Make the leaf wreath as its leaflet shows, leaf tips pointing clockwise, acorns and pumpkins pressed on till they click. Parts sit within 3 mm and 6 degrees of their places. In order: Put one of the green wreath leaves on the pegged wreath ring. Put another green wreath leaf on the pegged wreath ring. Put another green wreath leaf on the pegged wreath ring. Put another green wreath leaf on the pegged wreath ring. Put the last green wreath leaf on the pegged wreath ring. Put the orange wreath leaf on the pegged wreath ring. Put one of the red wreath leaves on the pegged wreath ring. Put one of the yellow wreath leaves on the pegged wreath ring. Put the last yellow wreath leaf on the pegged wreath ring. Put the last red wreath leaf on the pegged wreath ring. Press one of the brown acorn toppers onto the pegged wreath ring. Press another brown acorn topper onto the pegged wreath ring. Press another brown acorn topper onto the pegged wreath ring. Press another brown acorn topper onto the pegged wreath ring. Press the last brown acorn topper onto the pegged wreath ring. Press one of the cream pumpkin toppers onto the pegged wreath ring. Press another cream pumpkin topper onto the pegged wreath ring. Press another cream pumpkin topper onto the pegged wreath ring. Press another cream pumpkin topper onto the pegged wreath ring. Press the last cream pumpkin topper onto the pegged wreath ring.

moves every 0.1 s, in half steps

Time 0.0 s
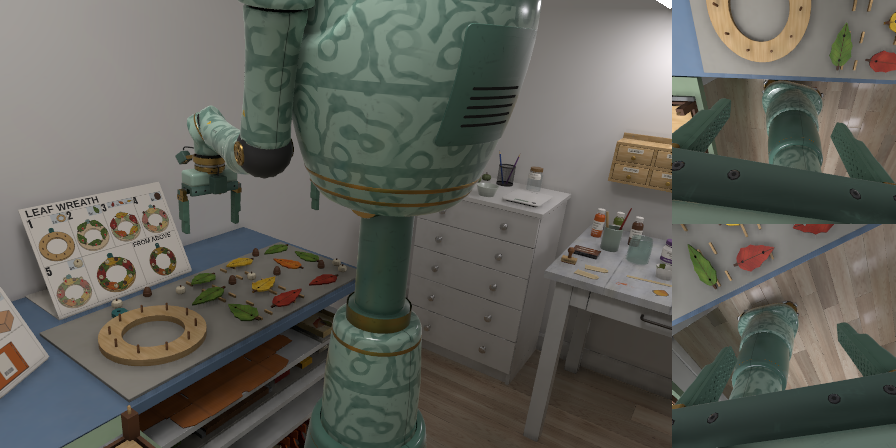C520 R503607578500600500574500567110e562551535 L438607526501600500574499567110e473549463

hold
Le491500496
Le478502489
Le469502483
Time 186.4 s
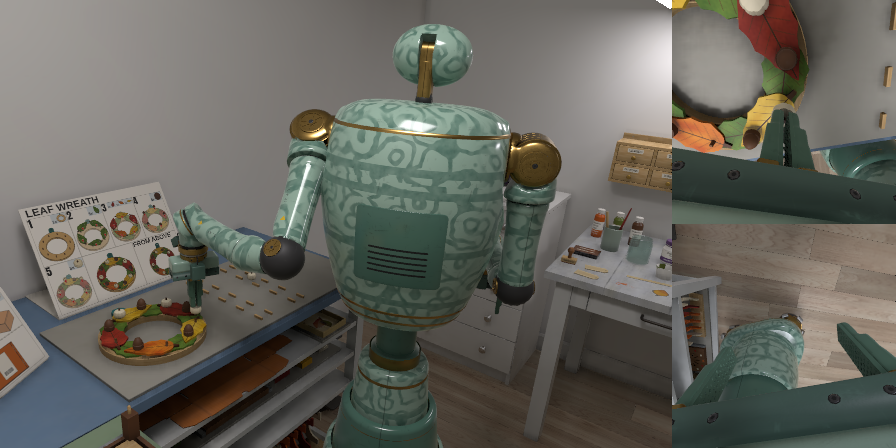C520 R616692606500600501597500475110e613637534 L422668542501600500588499548004e479612499

hold
hold
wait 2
L500500502
L499500504
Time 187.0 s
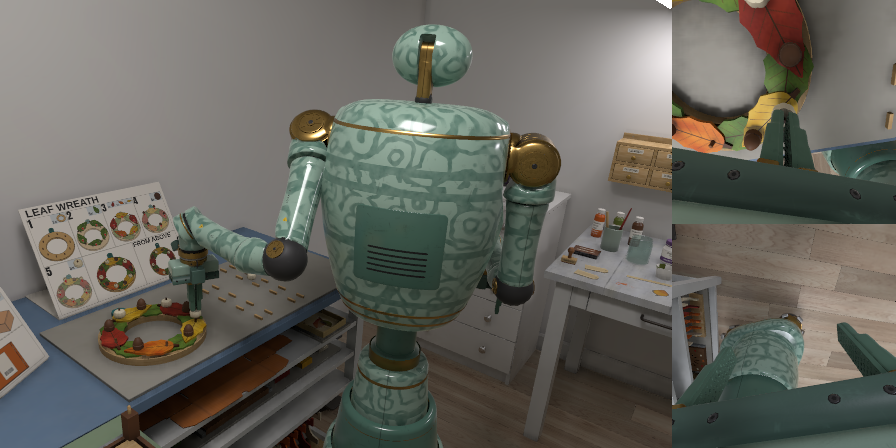C520 R616692606500600501597500475110e613637534 L422669541501600500588499548004e480612499

hold
hold
hold
L499502498
L499504496
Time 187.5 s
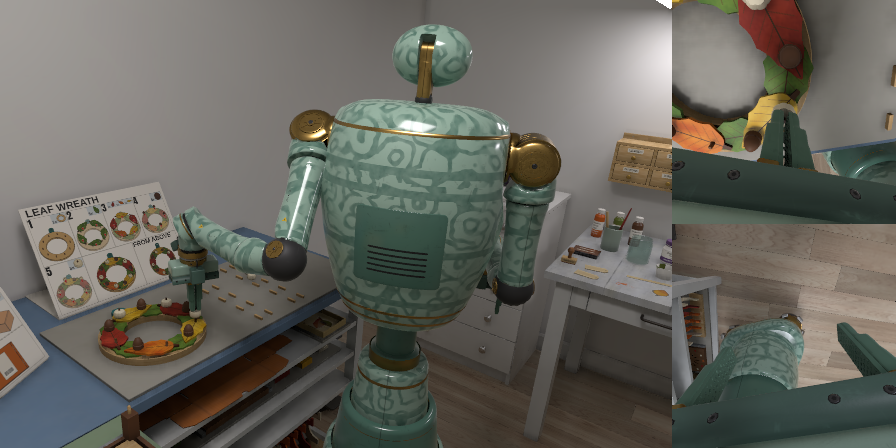C520 R616692606500600501597500475110e613637534 L422669541501600500588499548004e480613499

L501506496
L500510498
L500514500
L500516500
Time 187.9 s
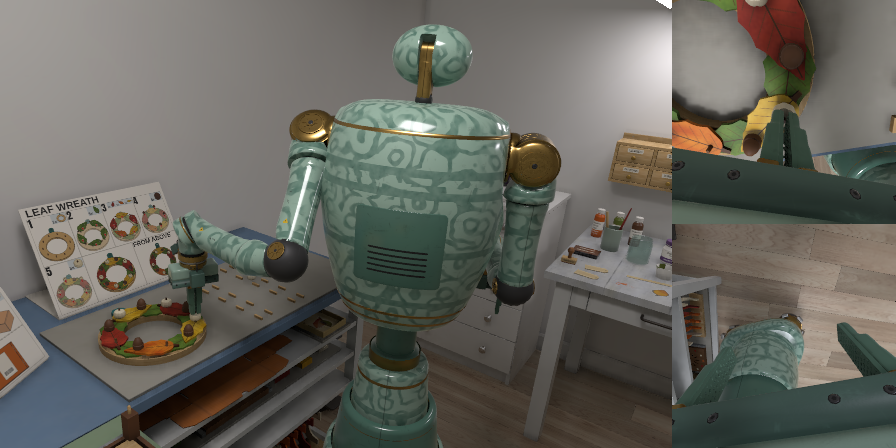C520 R616692606500600501597500475110e613637534 L422672541501600500588499548004e480614500

hold
hold
hold
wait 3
L500502498
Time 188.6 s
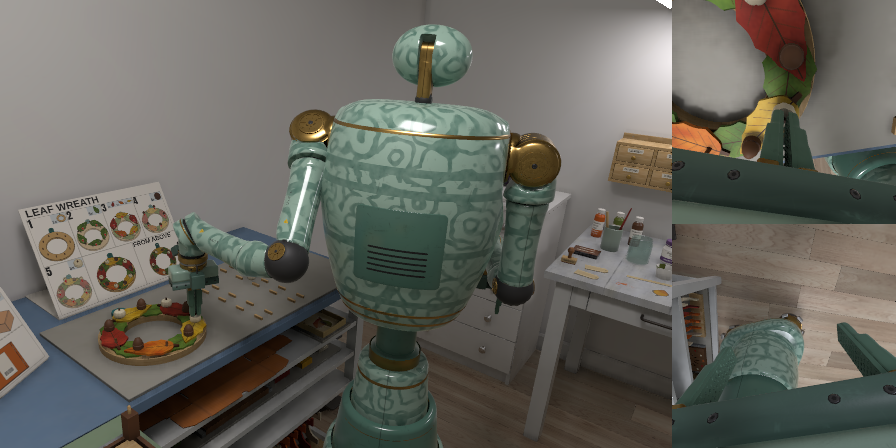C520 R616692606500600501597500475110e613637534 L422672541501600500588499548004e481614500

hold
hold
L500512498
L500520498
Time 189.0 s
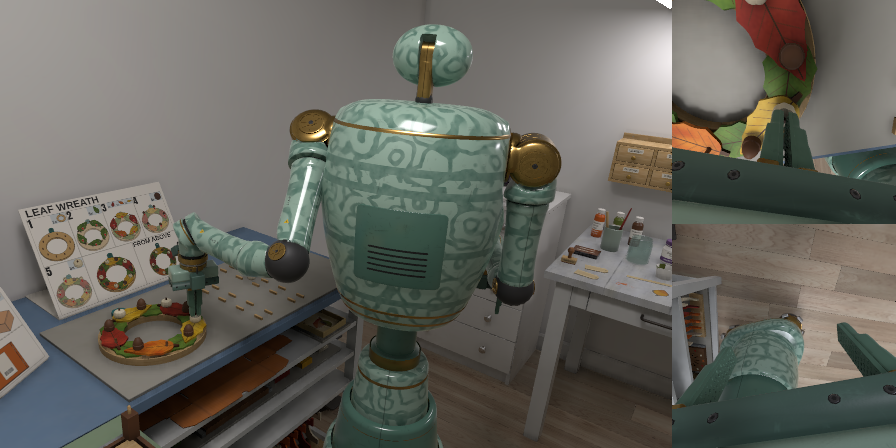C520 R616692606500600501597500475110e613637534 L422672541501600500588500548004e481614500

L500524498
hold
L500508498
L500496498
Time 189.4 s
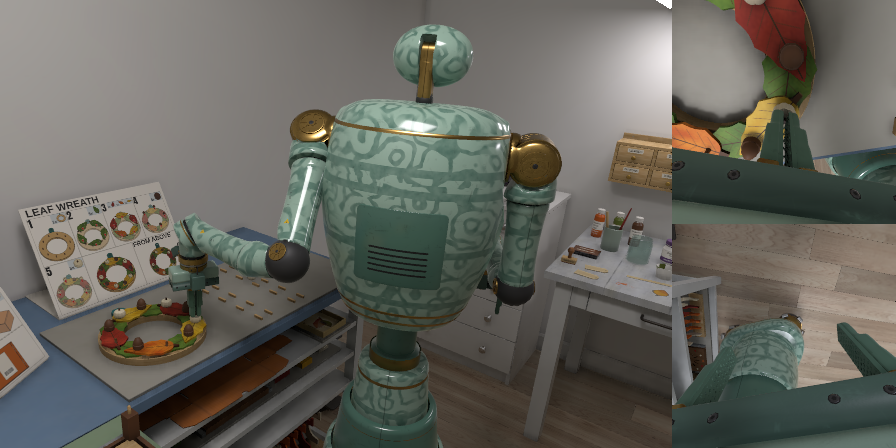C520 R616692606500600501597500475110e613637534 L422673541501600500588499548004e481614500

L500494498
hold
hold
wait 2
L500500500
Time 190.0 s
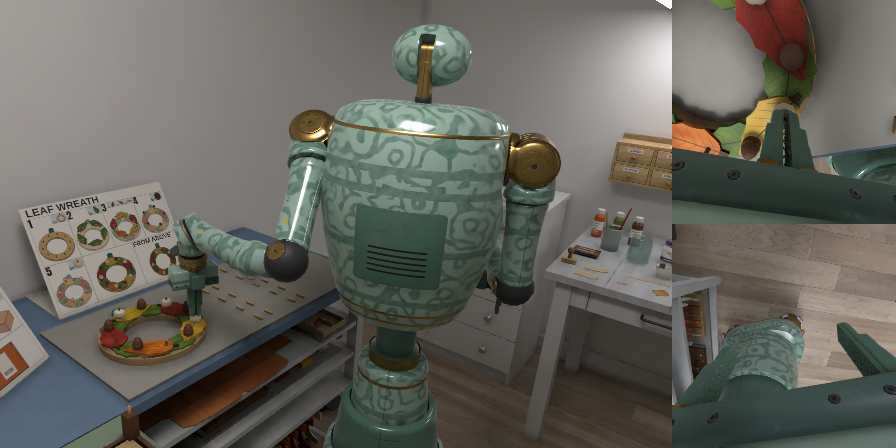C520 R616692606500600501597500475110e613637534 L422672541501600500588499548004e481614500

Le505506505
L500500500500500500512
hold
hold
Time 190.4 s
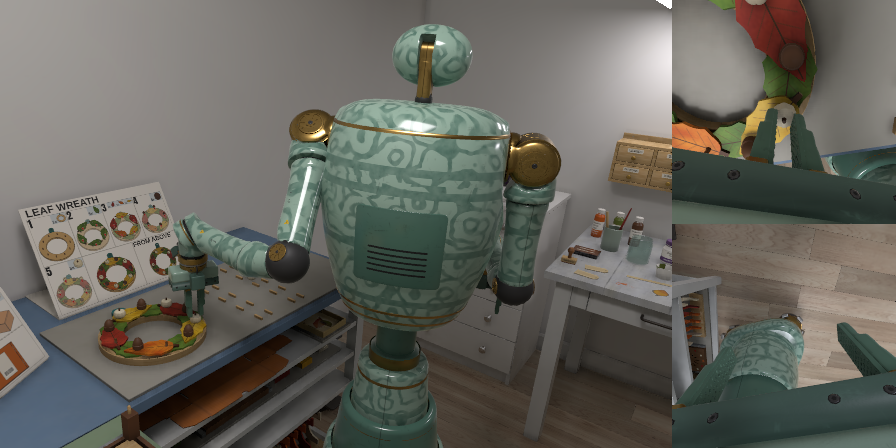C520 R616692606500600501597500475110e613637534 L422672541501600500588499548016e481614501

hold
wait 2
L501478504
L499456514
L494456550
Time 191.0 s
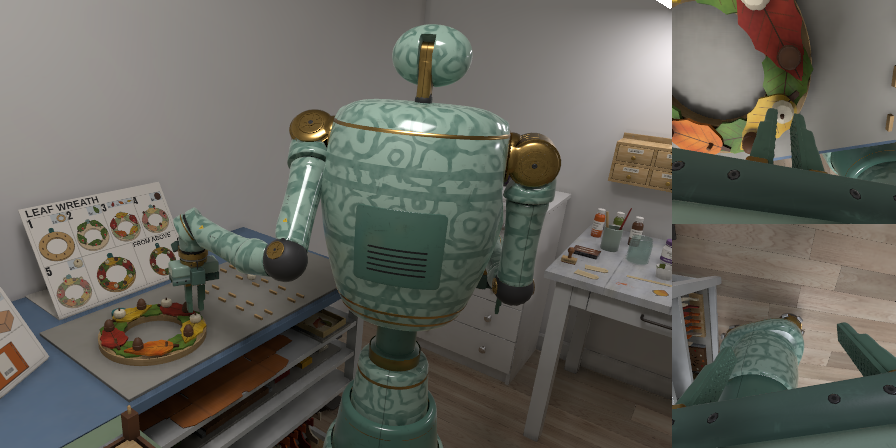C520 R616692606500600501597500475110e613637534 L422668542501600499588499548016e479612499

L492472588e437506524
L493486609e428518543
L495492616e426520553
L500496613e429520559
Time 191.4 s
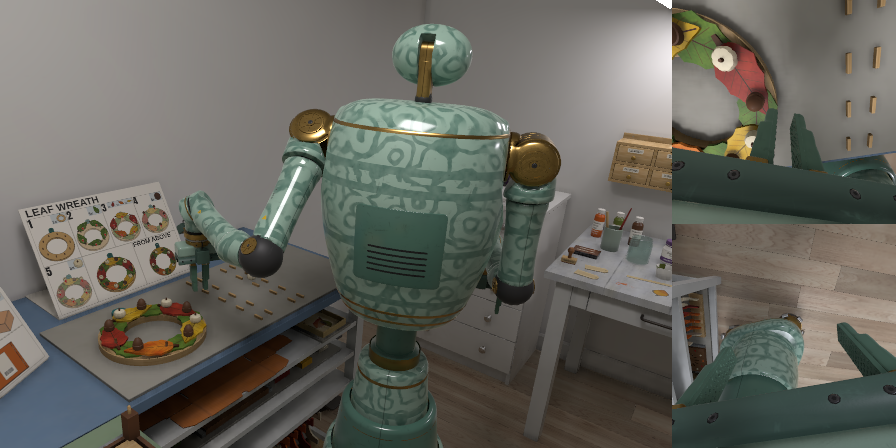C520 R616692606500600501597500475110e613637534 L421664562501600499588500548016e465615507

L506496614502500500500e435520567
L510498613e440518570
L517498613e445516576
L523498610e452514581
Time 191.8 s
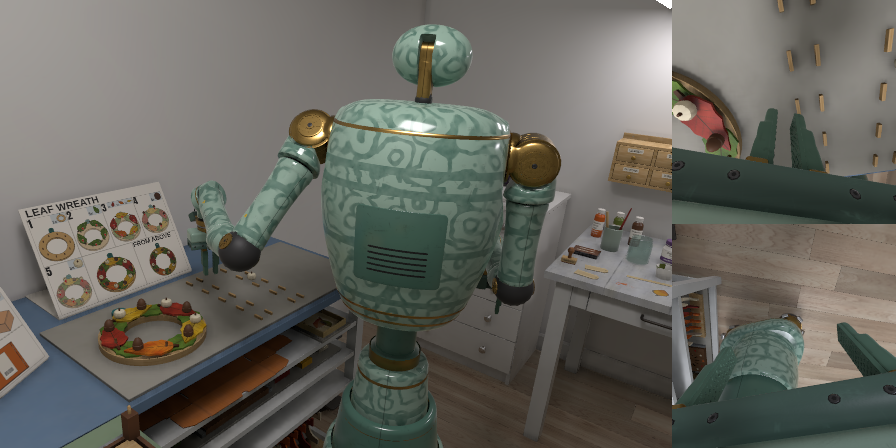C520 R616692606500600501597500475110e613637534 L423664586501600499588500548016e452618521

L532498610e460512583
L540498608e468510585
L548498602e476510585
L558498596e483510582
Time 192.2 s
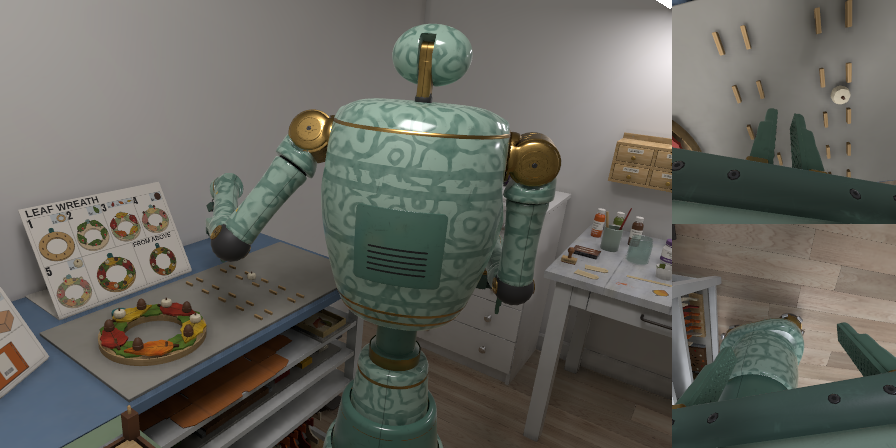C520 R616692606500600501597500475110e613637534 L431664609500600499588500548016e445621539

L565498591e491510580
L575498585e500510578
L585500577e509510576
L591500569e519512570
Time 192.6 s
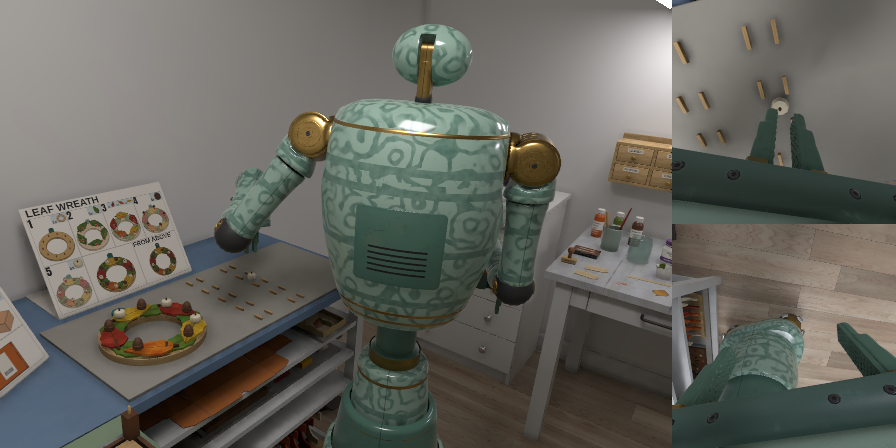C520 R616692606500600501597500475110e613637534 L446664626500600499588500548016e444622556

L597500560e525514568
L603498551e532514563
L607500544e538516558
L611500536e545516554
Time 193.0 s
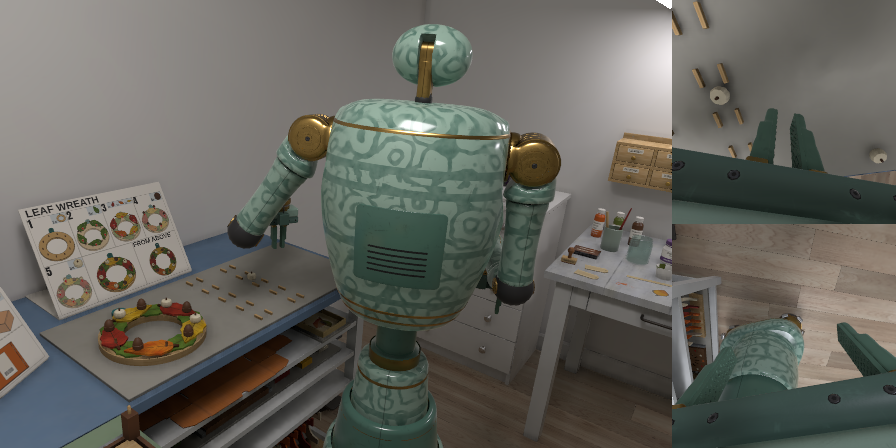C520 R616692606500600501597500475110e613637534 L466664638500600499588501548016e450625570

L614500529e552516549
L614498523e553512547
L615500519e538502548
L614506512
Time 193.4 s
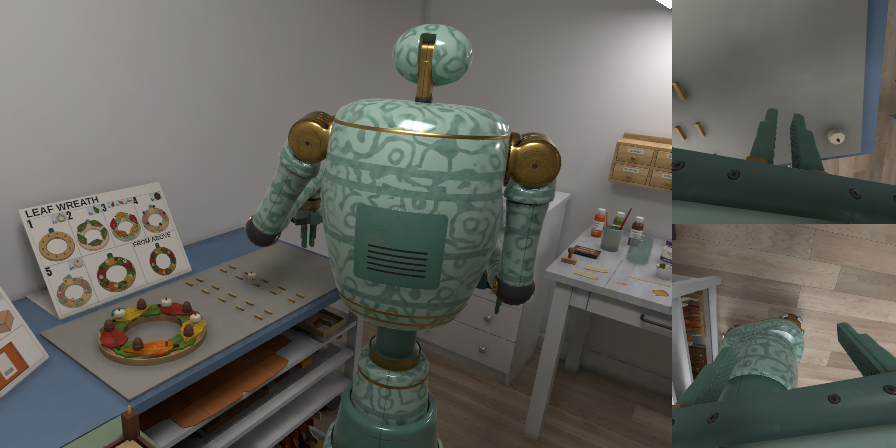C520 R616692606500600501597500475110e613637534 L490664643500600499588500548016e459627580

L611514508
L606528502
L595538500
L566544499
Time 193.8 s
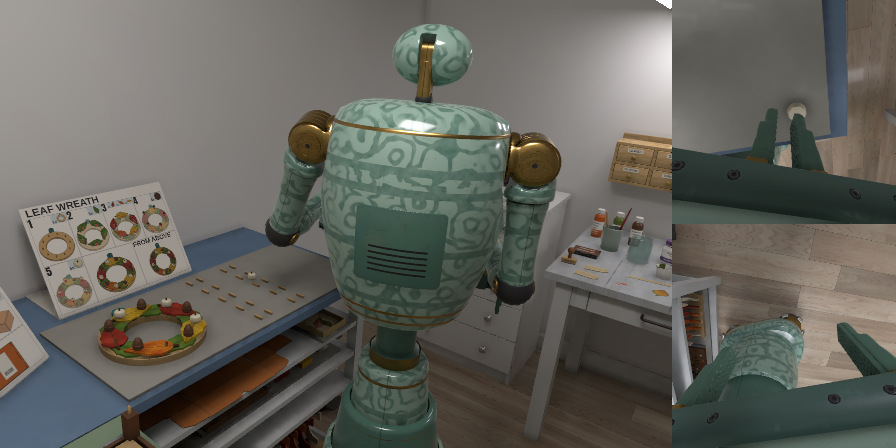C520 R616692606500600501597500475110e613637534 L512669644500600499588500548016e472629586

L533542500
L510526500
L502510499
hold
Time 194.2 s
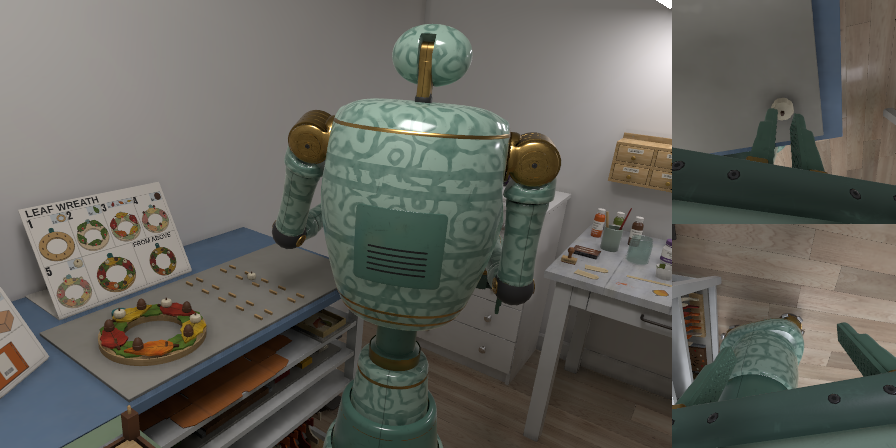C520 R616692606500600501597500475110e613637534 L516675644500600500588500548016e475630585

hold
L496510499
L496518499
L497520497
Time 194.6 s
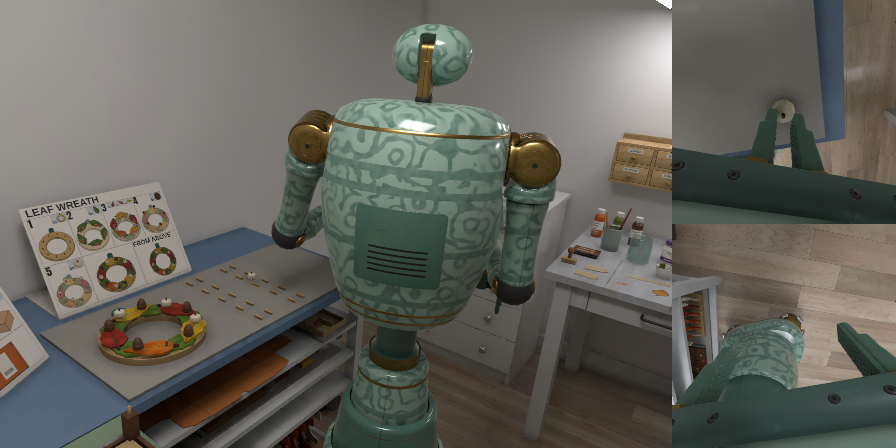C520 R616692606500600501597500475110e613637534 L516677644500600500588500548016e475630585

L499516498
hold
L500504500
hold
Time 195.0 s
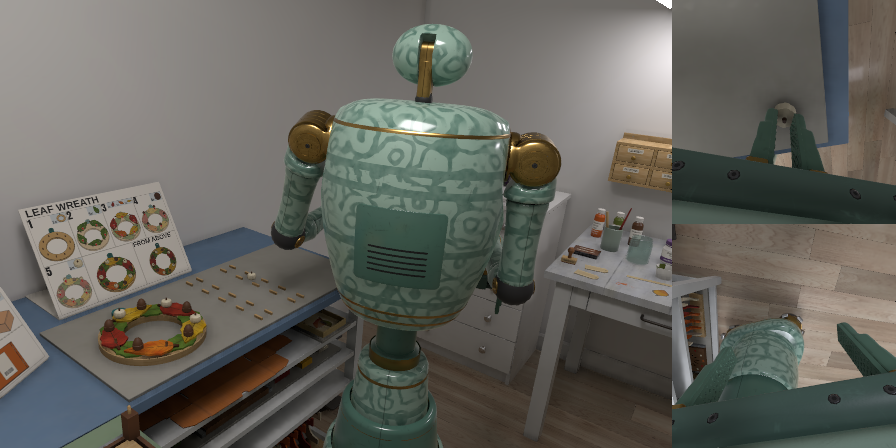C520 R616692606500600501597500475110e613637534 L516680644500600500588500548016e475631584

L500500500500500500493
hold
L500502500500500500497
L500500500
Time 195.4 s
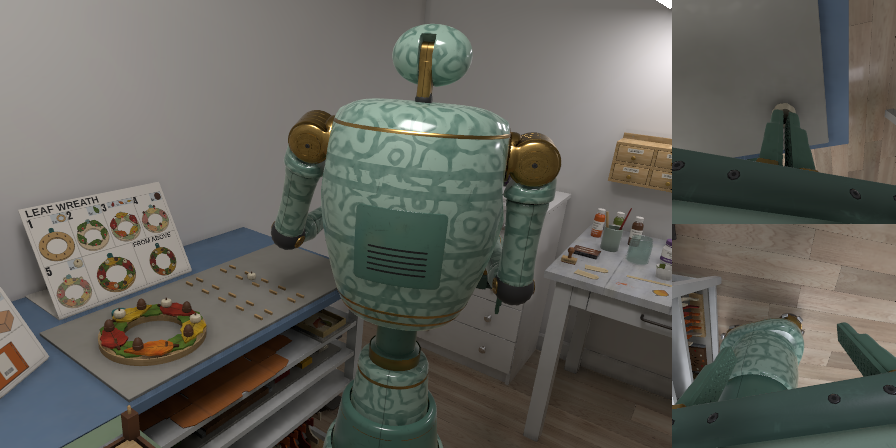C520 R616692606500600501597500475110e613637534 L516680644500600500588500548005e475631584

hold
hold
L500500500500500500497
hold
hold
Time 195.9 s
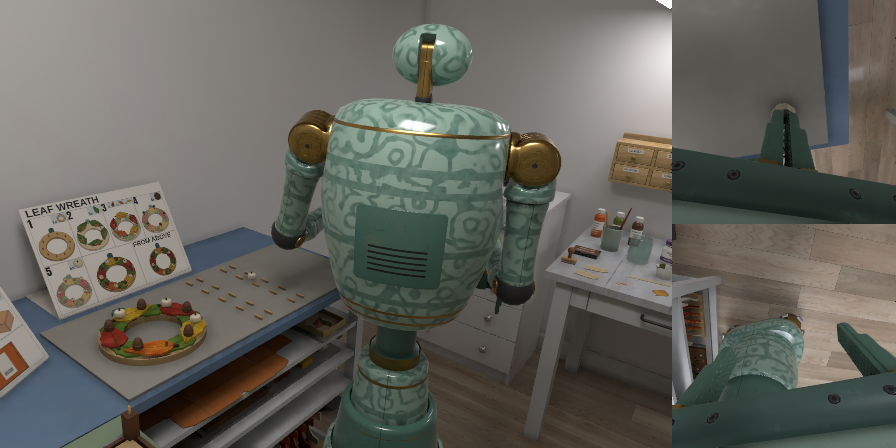C520 R616692606500600501597500475110e613637534 L516680644500600500588500548004e475631585

L500478498
L494454499
L473434494
L447428490
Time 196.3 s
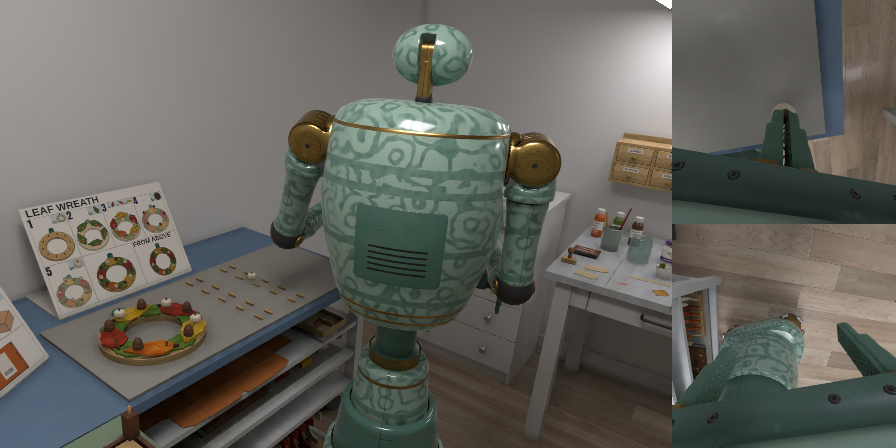C520 R616692606500600501597500475110e613637534 L514672643501600500588499548004e473630584

L420440483e419476495
L401462477e401468485
L390480470e406472464
L390490468e422476449
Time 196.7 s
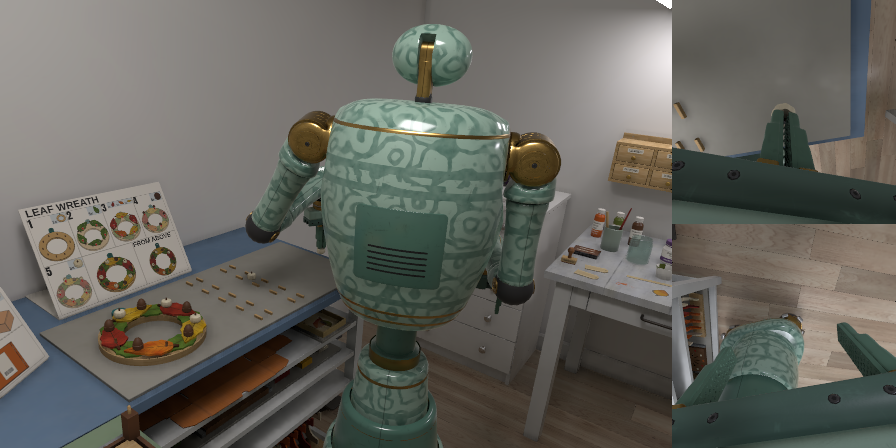C520 R616692606500600501597500475110e613637534 L494663639501600500588499548004e456625580

L391496464e430478438
L392500460e438478432
L394500455e447478426
L397500449e457478422
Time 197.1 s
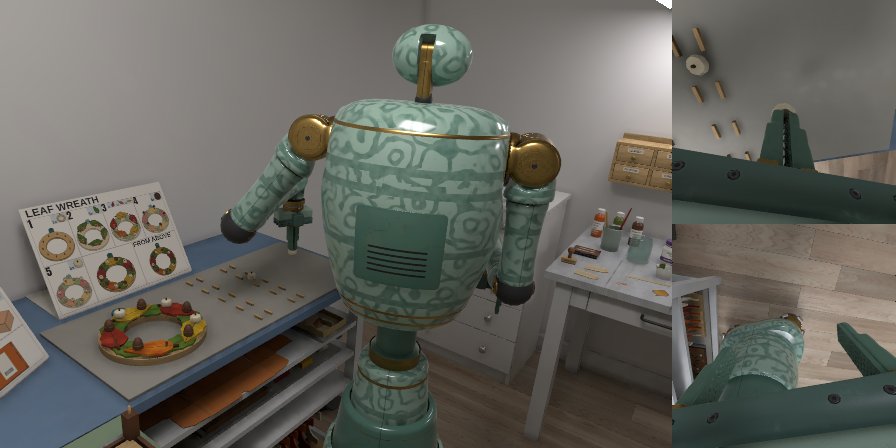C520 R616692606500600501597500475110e613637534 L472662631501600500588499548004e443621566

L400500444e468480418
L401500440e478482417
L406500435e489484415
L410500430e497486415
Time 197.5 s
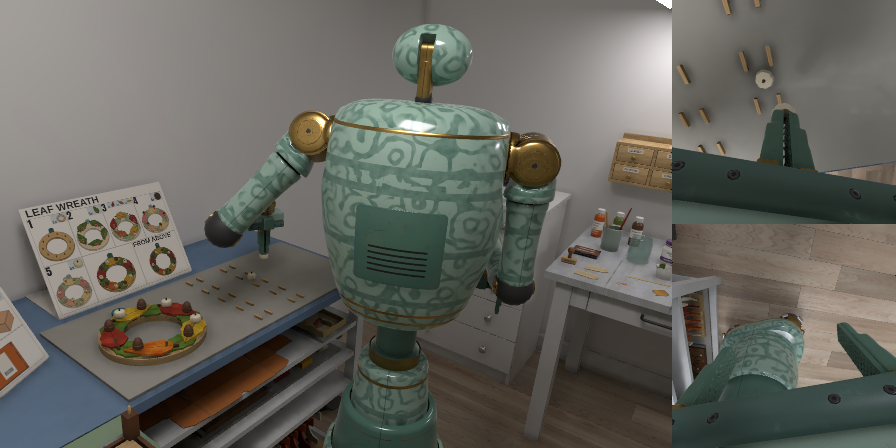C520 R616692606500600501597500475110e613637534 L452662619501600500588499548004e438617548

L413500424e506486415
L418502419e513488417
L426502413e522488417
L431502408e529488420
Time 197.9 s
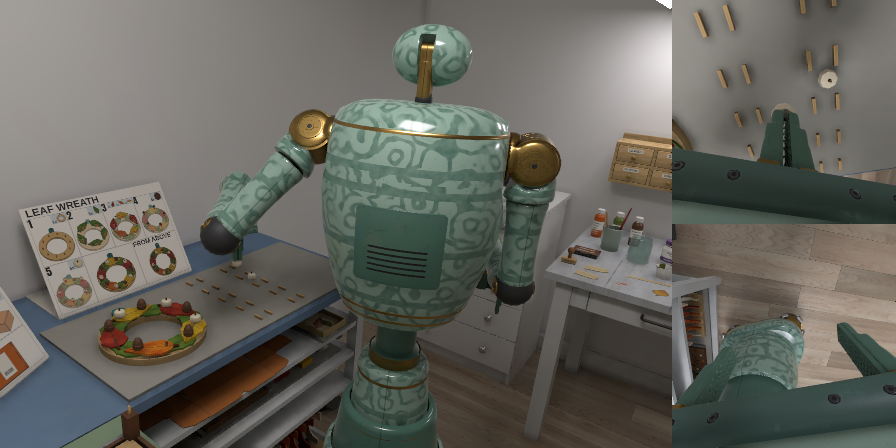C520 R616692606500600501597500475110e613637534 L435662602501600500588499548004e441615531

L436500403e535486422
L441502400e547494429
L448502395e552498434
L455502393e552492436
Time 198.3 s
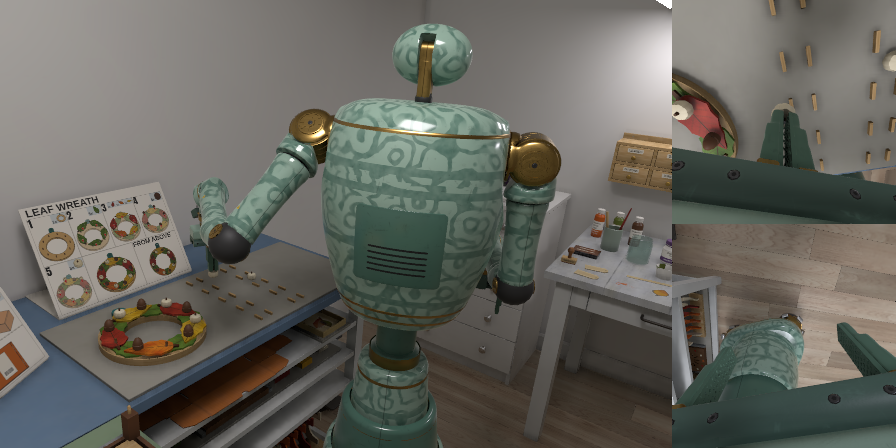C520 R616692606500600501597500475110e613637534 L422662582501600500588499548004e450613516

L462502390e551486440
L467502387e554484445
L473502387e555484449
L477500386e554482453
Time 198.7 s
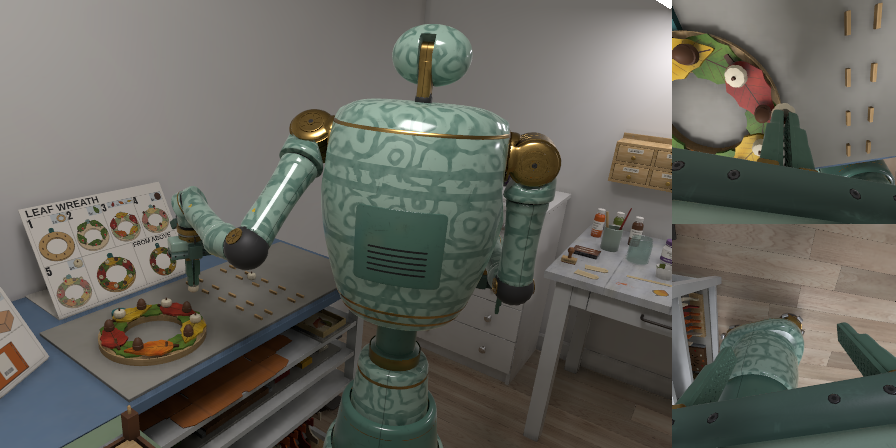C520 R616692606500600501597500475110e613637534 L415662559501600500588499548004e461610504

L483500387e553482459
L488500386e552482463
L492502387e550484469
L496506386e549486475
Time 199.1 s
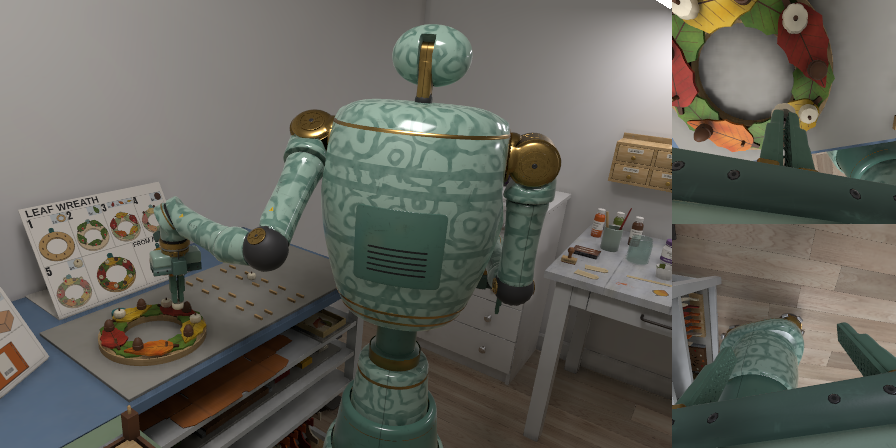C520 R616692606500600501597500475110e613637534 L412662536501600500588499548004e472606496

L499512389e548490480
L504518396e542494487
L503526425e529504499
L502530457
